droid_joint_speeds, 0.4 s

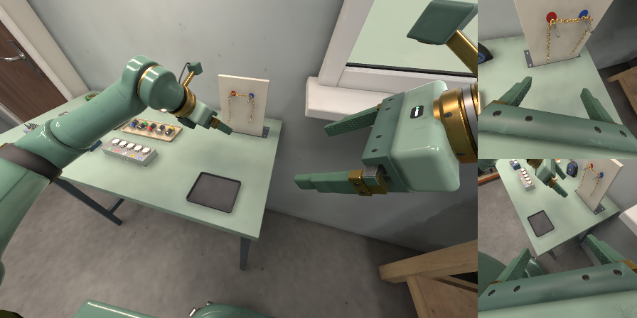R joints 97 44 -46 142 122 -103 -117, 395 -79 1066, 38 56 -73, 89 -44 13, 110. L joints 80 47 -53 116 -144 90 -1, 594 154 957, 56 -37 -75, -56 -83 -1, 96. Torso joints 206. Camera 205 14 1238, 67 12 -74, 18 -98 0

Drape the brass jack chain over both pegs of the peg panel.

[0.00, 0.00, 0.00, 0.00, 0.00, 0.00, 0.00, 0.00, -0.02, 0.42, 0.24, 0.09, 0.50, -0.02, -0.36, 0.00, 0.000]
